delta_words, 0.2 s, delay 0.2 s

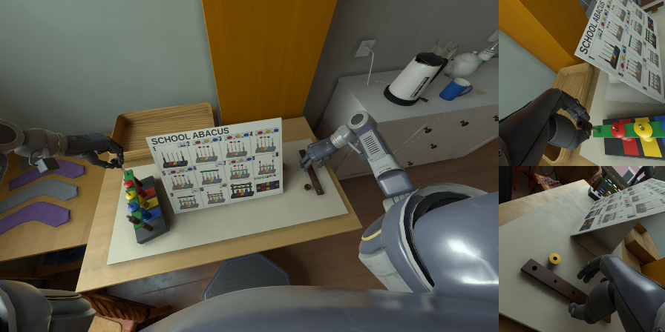R 263 639 404, 0 100 0, -98 0 -19, 46, tips 15 17 125, 23 77 126, 6 78 125, -10 40 66, -21 39 60. L -425 482 320, 0 100 0, -61 0 -79, 9, tips 15 -34 124, 24 -58 125, 6 -59 125, -10 -43 56, -22 -41 51. Base. Head -11 57. Camera 689, 0 84 54, 100 0 0

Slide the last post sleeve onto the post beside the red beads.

R right 0 open 1t500500500i500500500m500500500r500500500l500500500 L down 8 tipaway 0 close 9t501485495i498508497m500508497r500500500l500500500 B500500500 E499500
